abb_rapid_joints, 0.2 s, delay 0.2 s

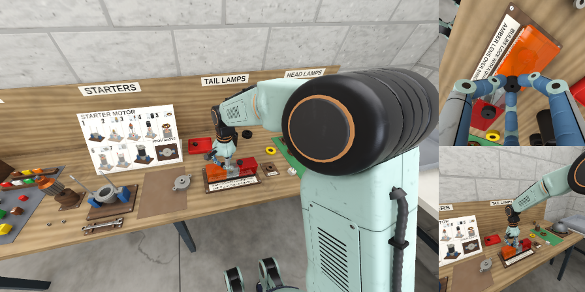R joints -10 16 98 -2 56 8, 463 84 106, -1 0 -100, 100 7 -1, 19, tips 0 -17 145, 16 9 145, -15 7 145. Torso joints 160. Base. Camera 62 192 615, 71 -16 -69, -22 -98 0
MoveAbsJ [-10.3,16.0,97.6,-2.4,55.9,7.6], vmax, fine, tool0;
g_MoveTo 18.7;
Set_thumb [0.0,-17.1,145.2];
Set_index [15.5,9.0,145.1];
Set_middle [-15.3,7.4,145.3];
Set_torso [160.3];
Set_base [0.0,0.0,0.0];

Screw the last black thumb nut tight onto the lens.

MoveAbsJ [-10.3,15.9,97.6,-2.3,55.9,59.1], vmax, fine, tool0;
g_MoveTo 4.1;
Set_thumb [0.0,-4.0,138.8];
Set_index [-2.3,-0.4,134.8];
Set_middle [3.3,-2.0,134.1];
